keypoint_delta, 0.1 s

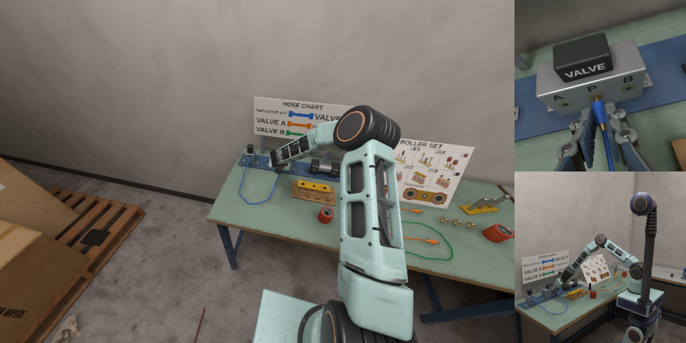R 130 651 695, 16 76 64, 97 0 -23, 14. Base. Head 14 45. Camera 716, 0 70 71, 100 0 0

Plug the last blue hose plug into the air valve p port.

R503499509514500497486500503 E499500
